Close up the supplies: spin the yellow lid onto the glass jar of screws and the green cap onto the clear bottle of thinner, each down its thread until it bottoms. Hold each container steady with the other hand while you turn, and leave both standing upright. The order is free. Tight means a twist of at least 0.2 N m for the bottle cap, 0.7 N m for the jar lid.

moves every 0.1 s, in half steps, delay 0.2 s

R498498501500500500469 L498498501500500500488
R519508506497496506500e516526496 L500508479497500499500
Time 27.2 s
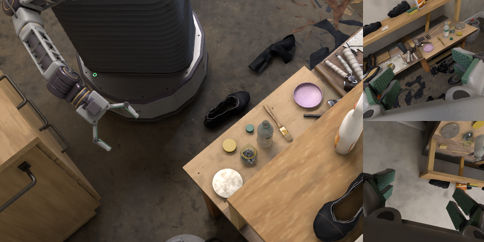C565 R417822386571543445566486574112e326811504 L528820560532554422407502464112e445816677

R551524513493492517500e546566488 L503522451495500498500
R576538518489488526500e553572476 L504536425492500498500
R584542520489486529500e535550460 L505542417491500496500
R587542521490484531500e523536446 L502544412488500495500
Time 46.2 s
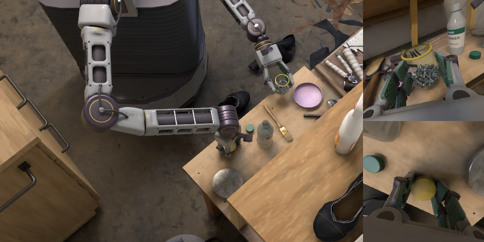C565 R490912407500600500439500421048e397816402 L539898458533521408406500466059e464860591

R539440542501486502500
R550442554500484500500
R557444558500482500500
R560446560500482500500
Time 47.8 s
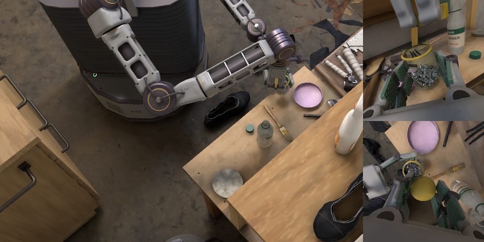C565 R536876452499600500481499402048e442835422 L539898458533521408406500466059e464860590

R505498509499498498500
hold
hold
R496500502
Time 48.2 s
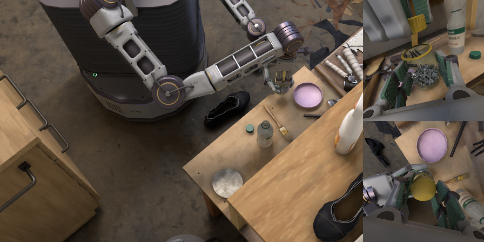C565 R541877457500600500486500401048e447835426 L539898457533521408406500466059e464860590

R496506500
R496510500
R498510501
R499510503
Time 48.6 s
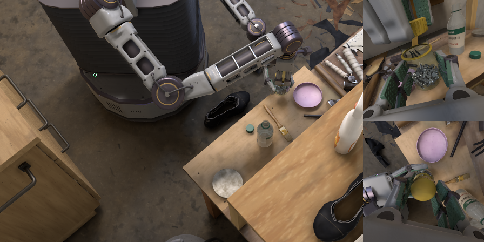C565 R540878457500600500486500401048e446836426 L539898458533521408406500466059e464860590

R498508501
hold
R498498501
hold
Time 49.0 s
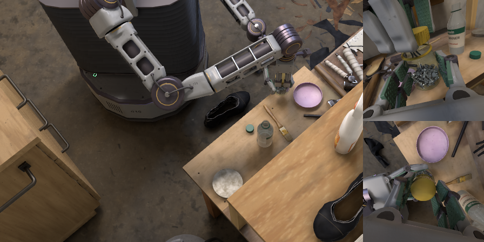C565 R540881457500600500486500401048e446836426 L539898458533521408406500466059e464860590

hold
R498502501
R498506501
R498506501
R498500501500506500500
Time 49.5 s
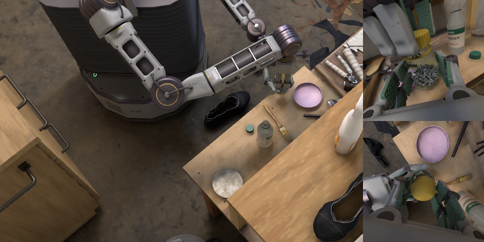C565 R540882457500600500486500401048e446837426 L539898457533521408406500466059e464860590

R498500501500536500500
R498500501500568500500e501518513
R498500501500584500500
R498500501500586500500
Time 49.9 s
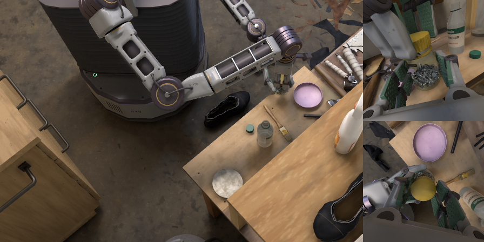C565 R540883457500600500468500405048e446837426 L539898457533521408406500466059e464860590

R498498501500586500500
R498498501500586500500e502522520
R498500501500588500500
R498500501500588500500
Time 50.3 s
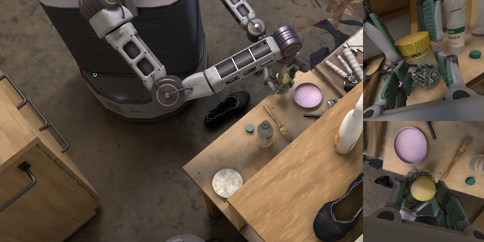C565 R540882457500600500414500449048e445842430 L539898457533521408406500466059e464859590

R498500501500586500500e502522520
R498500501502586499500
R498500501502588499500
R498498501500590500500e503524526
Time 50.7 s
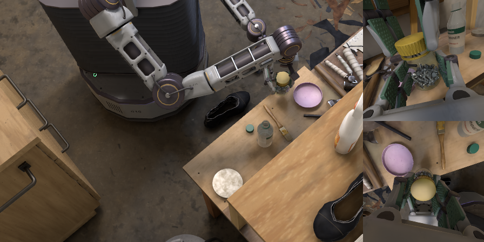C565 R540883457500600500400500503048e445845433 L539898457533521408406500466059e464859590

R498500501500590500500
R499500503502590499500
R500500500502592499500e501524531
R500500500500592500500
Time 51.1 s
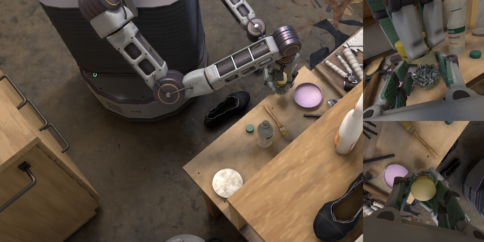C565 R540883457500600500423500564048e445850437 L540898457533521408406500466059e464860591

R500500500500594500500
R498500501502596499500e503524535
R500500500502594499500
R500500500500594500500e504522541
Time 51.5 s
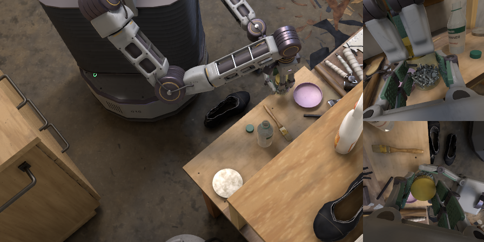C565 R540883457499600500481500598048e446854443 L540898457533522408406500466059e464859590

R500500500500594500500
R498500501499592498500
R499500498499590498500
R499500498500586500500
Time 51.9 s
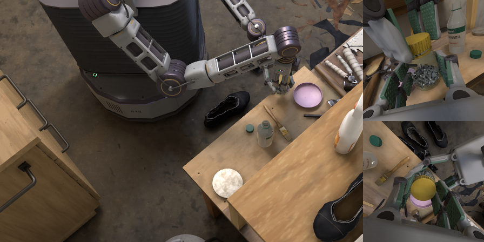C565 R540883457500600500555500583048e446860453 L540898457533522408406500466059e464859590

R499500498499584498500e502506512
R500500500499584498500e500502500
R499500498499584498500e500500500
R499500498499582498500e500500500
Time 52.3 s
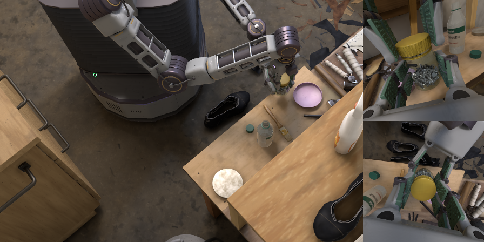C565 R540883458499600500591500542048e447861456 L539898457533521408406500466059e464859590

R499500498499578498500e499498498
R501500497499568498500e499496489
R500500500499552498500e497494481
R499502498499532498500
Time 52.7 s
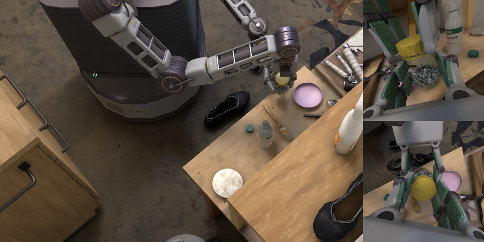C565 R540883457499600501599501489049e447861456 L539898458530521407405501469058e464859590

hold
hold
R500500500 L501494502500492500524
hold
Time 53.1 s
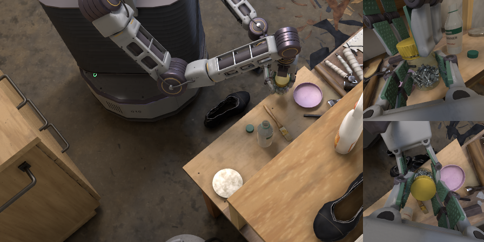C565 R540883457499600501597502474048e447860453 L539898458530521407405500470058e464859590

hold
hold
hold
L493494517
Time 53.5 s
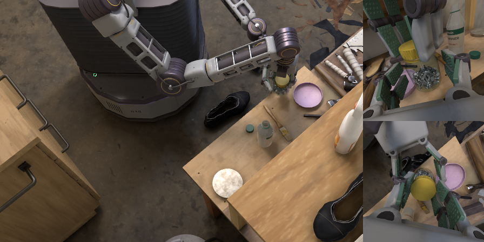C565 R540884457500600500595500470048e446861454 L539897457532521408406500467082e464860590

L486490542500498500500
R485492497499504498500e489498483 L481488561
R462490489499508498500e468498458 L476484568
R438488479500512500500e448494435 L474484565
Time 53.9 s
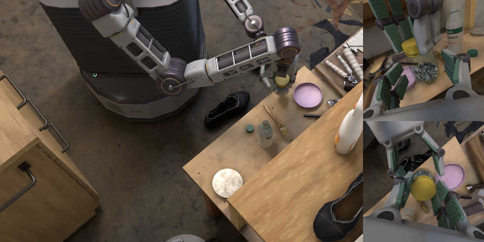C565 R539884457500600500595500469048e445861452 L537897465534521408406500465082e467860602

R422488474501516502500e436488421 L476484561
R416486471501518502500e426480415 L481486545
R412486473501518502500e422468413
R411484471501518502500e420460416
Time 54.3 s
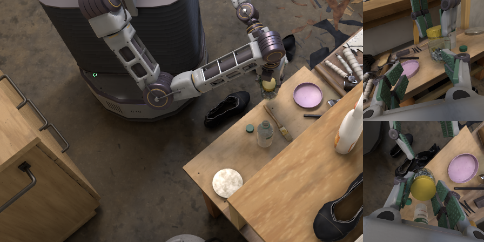C565 R526882452501600500592499461048e435860441 L533895477534521408406500465082e472857617

R412486473501518502500e419470440
R416486468501520502500
R419488460501522502500
R437490443499522503500e432458455
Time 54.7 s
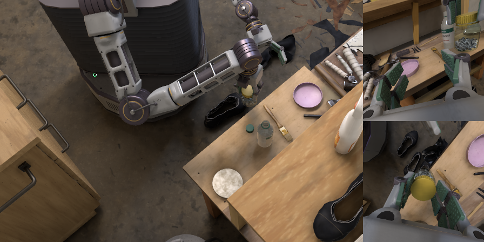C565 R508880446501600500586499449048e417853424 L532895478533521408406500466082e473856620

R468492424499522503500e453424439
R497492411501522502500e477414442 L499496503
R514492408500522500500e496442463
R519492410499520498500
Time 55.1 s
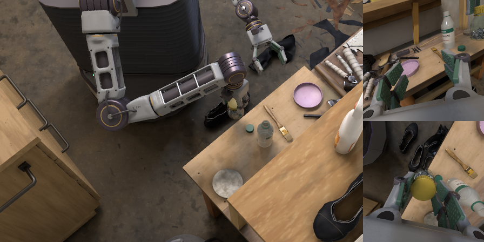C565 R498879433500600500576500435048e402844414 L532895478533521408406500466082e472856620

R520494412499518498500
R522494411497518499500
R522496411498520501500
R518510420498520501500
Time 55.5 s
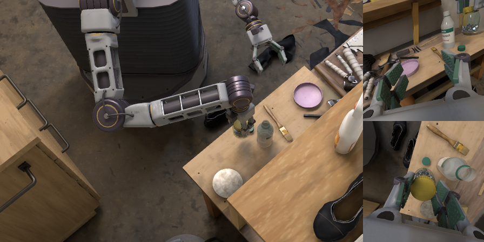C565 R502879413500600501566501425048e402836409 L532895478533521408406500466082e473856620

R515536435497522499500
R509552458497520499500
R504554482499516498500
R499546498499510498500
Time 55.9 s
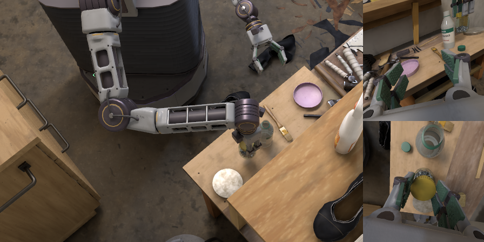C565 R506884397499600500553501415048e407835409 L532895478533521408406500466082e473856620

R497532504
R497516504
R499504503
hold
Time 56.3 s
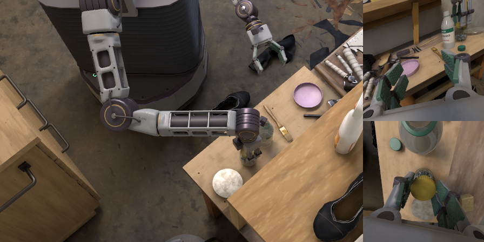C565 R507894395500600500548500412048e407839411 L532895478533521408406500466082e473856620

hold
hold
hold
L500496500
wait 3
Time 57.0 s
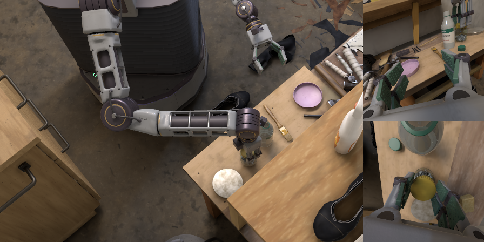C565 R507894395500600500548500412048e407839412 L532895478533521408406500466082e472856620

R498498501500500500522
hold
hold
hold
hold
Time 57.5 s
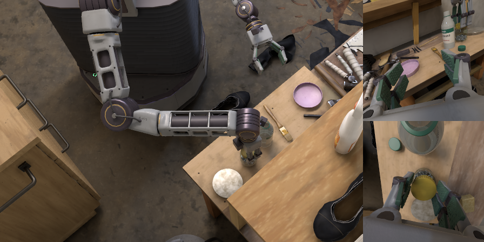C565 R507894395500600500548500412057e407839412 L532895478533521408406500466082e472856620

hold
R499488503500498500500 L501488497501504502518
R499474503500494500500 L505472497505510502500
R502464504499490498500 L510460497511514503500
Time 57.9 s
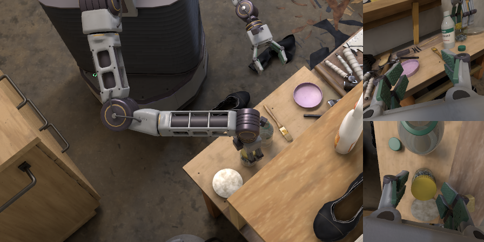C565 R507895395500600500548500412071e407839412 L532895478533521408406500466082e472856620

R500460504499488498490e506494499 L512458498514516504500e554428495
R507448517500480500500 L513452495516520505500e544434489
R516432533500470500500 L513442495520524503500e541432484
R525422546500464500500 L511452499515518503500e529450486
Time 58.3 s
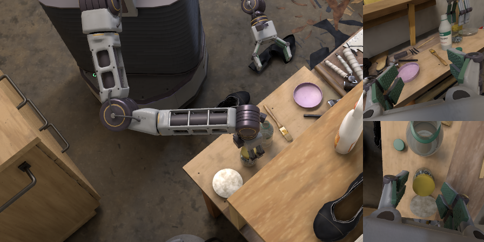C565 R507889396500600500554499416071e407837411 L534888477524528407403500475100e482844620

R530418554500460500500e541478496 L504476500e510480490
R533426557500458500500e545470494 Le501500493
R533432552500458500500e548478501
R536460537500458500500e549484505
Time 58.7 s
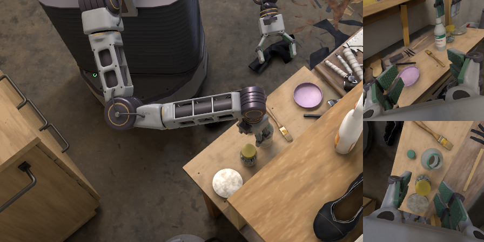C565 R512874405500600500574500432061e413834410 L537881476513538408401500486100e488834618

R540496515500460500500e542488506
R530512502502474499500e531494506
R512506500502490499500
hold
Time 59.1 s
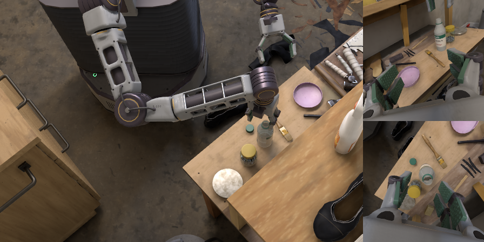C565 R520866412500600499591500458061e422829410 L537881476513537408401500486100e488834618

L496496502
R498498501499500498492
R498514501
R498536501
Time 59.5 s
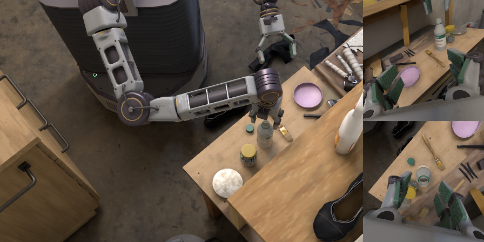C565 R522867412500600500593500463061e423829410 L537881476513537408401500486100e488834618

R498542501
R498532501
R498516501
hold
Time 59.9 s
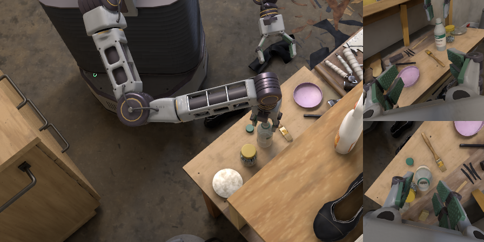C565 R522874412500600500593500463053e422830410 L537881476513538408401500486100e488834618

hold
R498494501500500500460
hold
hold
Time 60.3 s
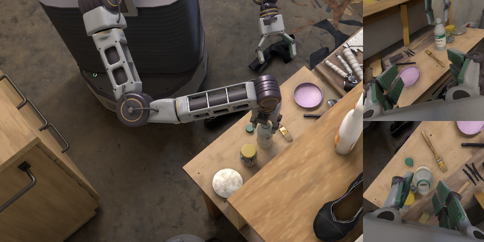C565 R522876412500600500593500463052e422831411 L536881476513537408401500486100e488834618

R499496503
hold
hold
hold
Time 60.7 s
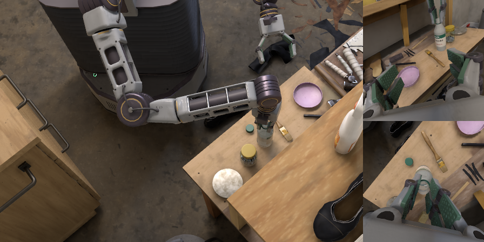C565 R522876412500600500593500463021e422831411 L536881476513537408401500486100e488834618

hold
R501482506500498500500
R503468514500496500500
R509454529499490498500
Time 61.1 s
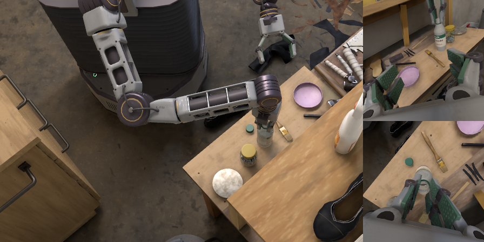C565 R522876412500600500593500463021e422831411 L536881476513537408401500486100e488834618

R515452544500482500500
R523456558500478500500
R530466570500476500500e545502519
R531482577500474500500e544496517
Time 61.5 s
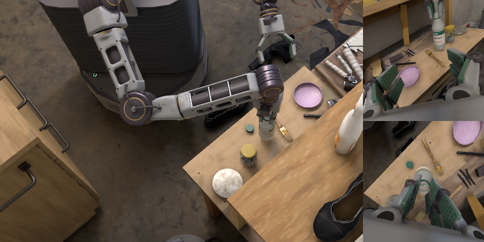C565 R524868418500600500595500470021e426830411 L536881476513537408401500486100e488834618

R531496577499474498500
R529504578501476497500
R529506578502476499500
R530504575500476500500
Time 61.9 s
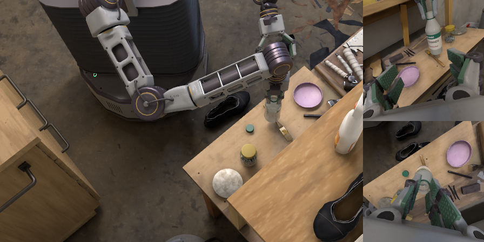C565 R531865433500600499599500488021e435830415 L537881476513537408401500486100e488834618

R528506571500478500500
R525504562500482500500
R518502549499486498500
R509498529501492497500
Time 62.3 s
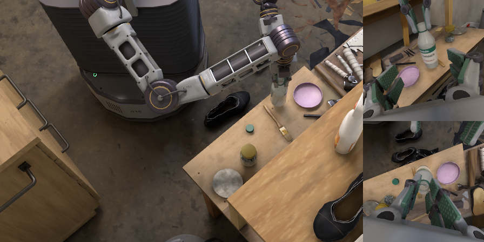C565 R538867449500600500600500506021e444833422 L537881476513537408401500486100e488834618

R501496511502496499500
hold
hold
R498496501 L506512460500502500500
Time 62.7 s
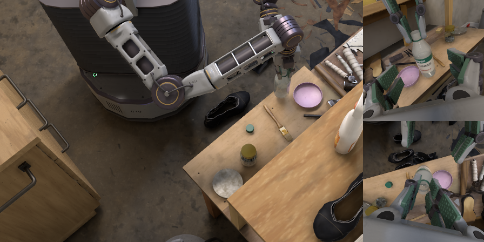C565 R540868456500600500599500513021e447833425 L536881476513537408401500486100e488834618

L511526421500502500478
L506524412500500500500
L506512428
L503506448
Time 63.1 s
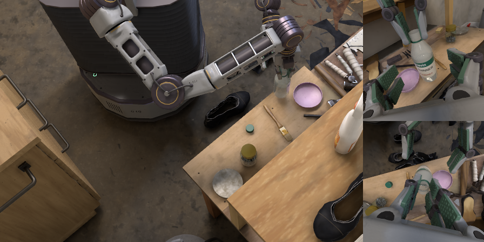C565 R540868456500600500599500513021e447833425 L538884468511538408401500488098e486838608

L503502464
L502500483
hold
hold
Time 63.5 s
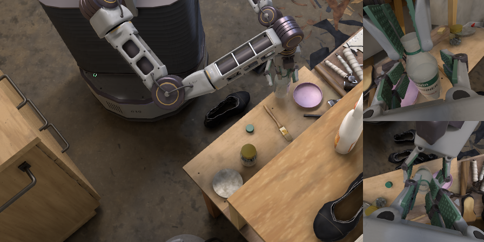C565 R540868456500600500599500513021e447833425 L540887455512537408401500487078e481840591

L498494501500500500465
hold
hold
hold
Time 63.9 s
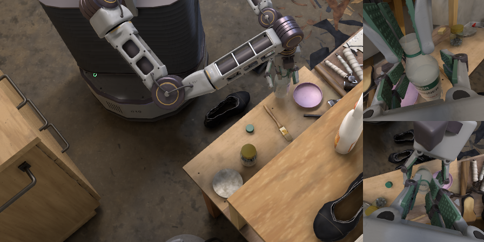C565 R540868456500600500599500513021e447833425 L540887454512538408401500487074e481840591

hold
hold
hold
hold
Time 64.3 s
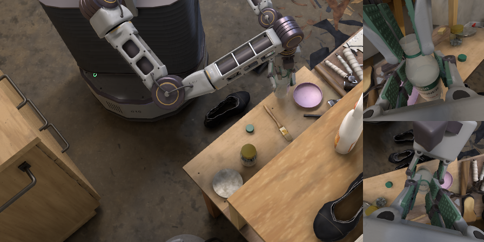C565 R540868456500600500599500513021e447833425 L540887454512538408401500487054e481840591

hold
hold
hold
hold
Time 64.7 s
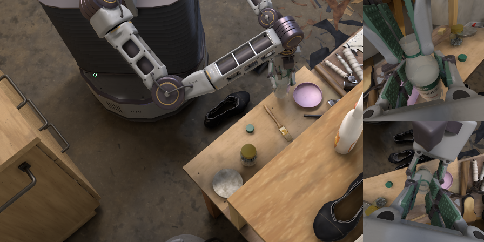C565 R540868456500600500599500513021e447833425 L540887454512538408401500487054e481840591

R498496501500500500529
hold
hold
L497494504
hold
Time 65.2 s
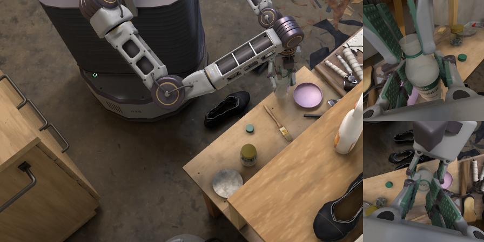C565 R540868456500600500599500513037e447833425 L540887454512538408401500487054e481840591

hold
R498486501499492498500 L498494501
R496462500499472498500e506468485
R483450486500454500500e496456472
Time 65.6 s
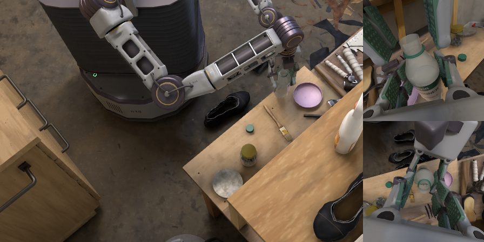C565 R540868456500600500599500513050e447833425 L540887455512538408401500487054e481840591

R464460463500442500500e471468464
R446486447500436500513
R437506439500436500500
R437526439500436500500
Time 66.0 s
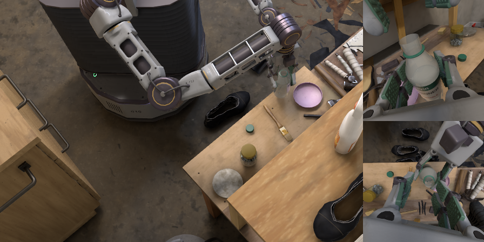C565 R537861452500600500591500542050e444827420 L540887454512538408401500487054e481840591

R441544443500436500500
R447558449498436501500
R454568454498438501500
R459572459500440500500
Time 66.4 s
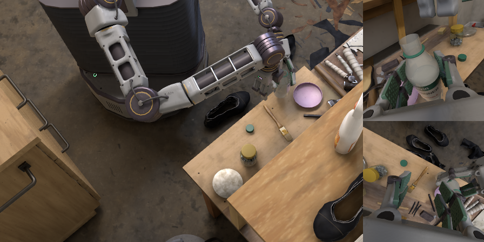C565 R524867439501600500560500580063e428822409 L540887454512538408401500487054e481840591

R461574462500440500500
R463576466500440500500
R468576470499442498500
R477572479499448498500
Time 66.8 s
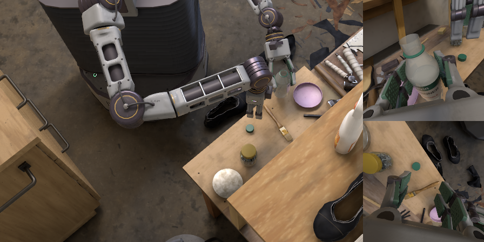C565 R515883429500600500518500598063e417819405 L540887454512538408401500487054e481840591

R487566489500454500500
R495550498500466500500
R497524499499482498500
R498500501
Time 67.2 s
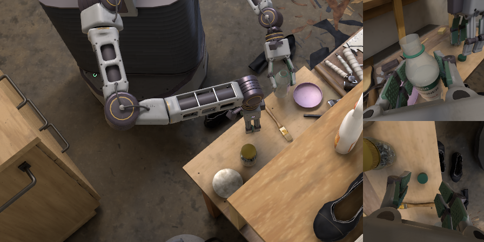C565 R510899424500600500479500598063e413820404 L540887454512538408401500487054e481840591

hold
hold
hold
R499522498500502500492
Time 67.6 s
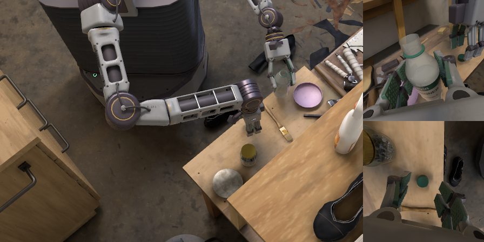C565 R509903424500600500471500596063e413821405 L540887454512538408401500487054e481840591

R497546495
R496546497
R498526501
R498510501
